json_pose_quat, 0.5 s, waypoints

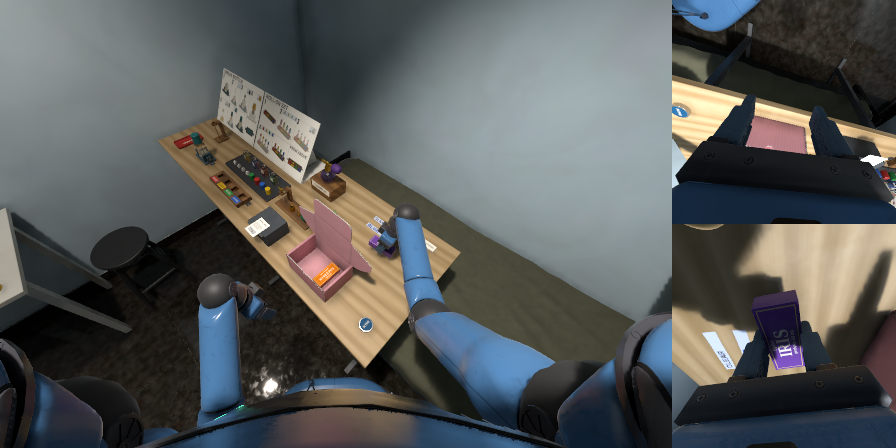R 612 -197 54, 13 16 -98, -77 64 0, 41. L 364 208 133, 20 -17 -97, 64 77 0, 70. Base. Head -2 52. Camera 105 -2 854, 61 -2 -79, -3 -100 0
{"right": {"position": [0.612, -0.197, 0.054], "rotation": [0.095, -0.420, 0.901, 0.044], "gripper": 0.041}, "left": {"position": [0.364, 0.208, 0.133], "rotation": [0.121, 0.339, 0.932, -0.045], "gripper": 0.070}, "base": [0.000, 0.000, 0.000], "head": [-0.029, 0.914]}

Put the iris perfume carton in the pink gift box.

{"right": {"position": [0.610, -0.197, 0.092], "rotation": [0.095, -0.419, 0.902, 0.045], "gripper": 0.030}, "left": {"position": [0.363, 0.208, 0.133]}}
